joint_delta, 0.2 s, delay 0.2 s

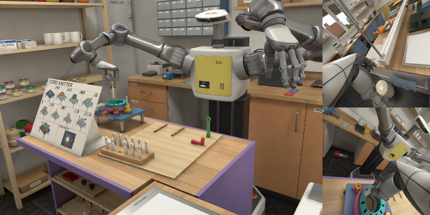R joints 114 84 -129 83 -34 104 41, 472 -416 1051, -7 5 -100, -81 58 8, 0, tips 17 40 134, 18 59 136, 7 47 72, -11 45 64. L joints 90 77 -61 94 69 -102 74, 681 463 1196, 0 0 -100, -72 -69 0, 104, tips 9 10 133, 25 -112 135, 7 -113 135, -11 -113 131. Torso joints 634. Base. Camera 1480 651 1362, -77 -57 -30, -58 81 -5

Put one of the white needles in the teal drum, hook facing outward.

R487491500500496500489500t501505499i501496498m500500500r500501500 B500500500
